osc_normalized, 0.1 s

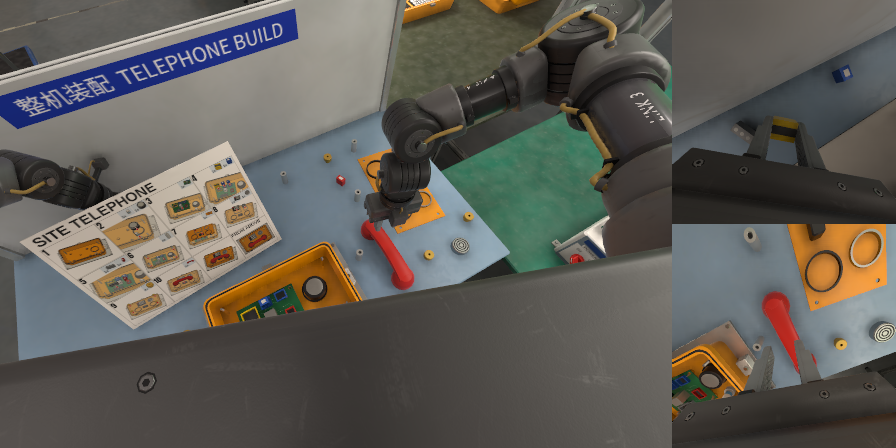R 400 -181 932, 0 1 -100, 9 -100 -1, 30. L 586 460 859, 26 -10 -96, -35 -94 1, 31. Base. Camera 112 -11 1558, 44 -8 -89, -17 -99 0

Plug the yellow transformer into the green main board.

[0.000, 0.000, 0.000, 0.000, 0.000, 0.000, 0.46, -0.025, 0.069, 0.008, 0.000, 0.000, 0.000, 0.64, 0.000, 0.000, 0.000]
